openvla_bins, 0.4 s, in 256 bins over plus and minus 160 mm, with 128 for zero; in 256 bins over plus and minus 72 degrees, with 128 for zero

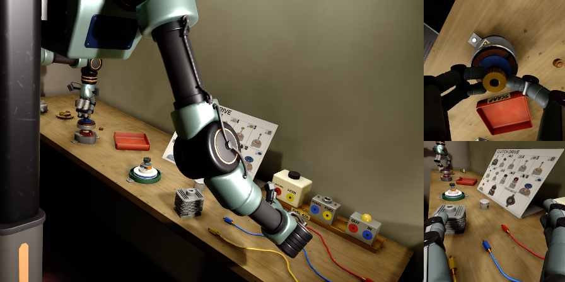R 100 146 1032, -34 -30 89, 94 -10 33, 126, tips 0 -75 146, 12 74 147, -12 74 147. L -520 -98 1512, -17 93 33, 7 -33 94, 20, tips 0 21 129, 12 -18 129, -12 -16 130. Base. Camera 599, 17 -93 -33

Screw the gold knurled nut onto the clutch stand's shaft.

128 128 128 128 128 128 255 128 128 128 128 128 128 128 128 128 129 124 126 123 157 139 11 128 128 128 128 128 128 128 128 128 128 128 128
